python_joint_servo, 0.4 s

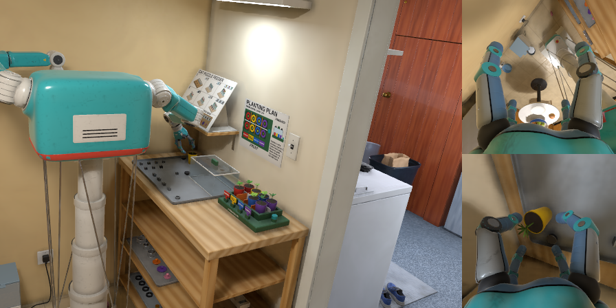R joints 27 59 -31 66 37 -84 -30, 422 -654 107, -9 -49 -87, 79 50 -36, 71, tips 0 -43 123, 42 0 123, 0 42 123, -42 0 123. L joints 92 34 -71 97 -83 92 -8, 415 51 365, 0 0 -100, 0 -100 0, 126, tips 0 73 123, 73 0 123, 0 -73 123, -73 0 123. Torso joints 668. Base. Camera -1593 418 872, 78 -54 -32, -53 -84 12
right.servo_j([0.463, 1.021, -0.548, 1.154, 0.644, -1.474, -0.521])
right.gripper.move(0.071)
right.move_thumb(0.000, -0.043, 0.123)
right.move_index(0.042, 0.000, 0.123)
right.move_middle(0.000, 0.042, 0.123)
right.move_ring(-0.042, 0.000, 0.123)
left.servo_j([1.604, 0.595, -1.236, 1.698, -1.444, 1.610, -0.139])
left.gripper.move(0.126)
left.move_thumb(0.000, 0.073, 0.123)
left.move_index(0.073, 0.000, 0.123)
left.move_middle(0.000, -0.073, 0.123)
left.move_ring(-0.073, 0.000, 0.123)
torso.move(0.668)
base.move(0.000, 0.000, 0.000)

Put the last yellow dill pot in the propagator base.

right.servo_j([0.467, 1.019, -0.548, 1.127, 0.643, -1.454, -0.536])
right.gripper.move(0.072)
right.move_index(0.042, 0.000, 0.124)
right.move_ring(-0.042, 0.000, 0.124)
